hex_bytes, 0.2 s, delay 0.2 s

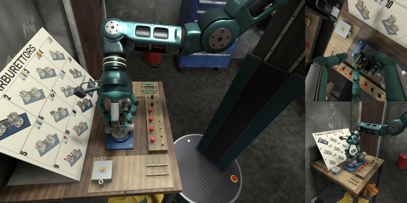R -74 405 304, 2 96 -27, -9 27 96, 52, tips 0 -33 152, 31 18 153, -31 18 152. Base. Camera 520, 5 72 69, 100 -8 0

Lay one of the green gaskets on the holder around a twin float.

80380481A8208257F9BEF800800800800800800800800800800800800
